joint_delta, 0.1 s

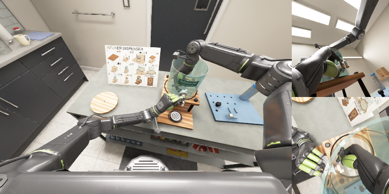R joints 94 37 -98 76 106 -87 17, 481 -200 181, -68 -11 -73, 65 36 -66, 0, tips 37 81 89, 22 51 123, 7 44 74, -10 40 66, -21 39 60. L joints 44 9 -89 75 47 54 -1, 414 -195 175, 33 -94 0, 1 1 -100, 5, tips 15 -34 124, 15 -63 125, 7 -46 62, -11 -43 55, -22 -41 50. Torso joints 457. Base. Head 0 52. Camera 99 -1 600, 62 0 -78, 0 -100 0

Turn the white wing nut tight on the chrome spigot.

R491510498505493508494500t498502498i498506503m500500499r500500500l500500500 L501499500498500499502495t503463481i510546471m500500499r500500500l501499500 B500500500 E500500
